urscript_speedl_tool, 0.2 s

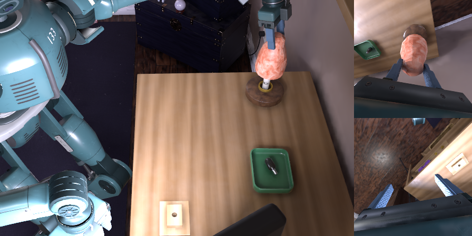R -179 850 384, 0 100 0, 54 0 84, 110. L 291 833 1014, 20 97 -13, 54 0 84, 53. Base. Camera 1823, 0 76 65, 100 0 0

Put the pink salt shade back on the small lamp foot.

speedl(in_tool([0.000, 0.000, 0.000, 0.00, 0.00, 0.00]), a=5) # right
rq_move(0) # right
speedl(in_tool([0.026, 0.000, 0.096, 0.00, 0.00, 0.00]), a=5) # left
rq_move(156) # left
set_base([0.000, 0.000, 0.00])
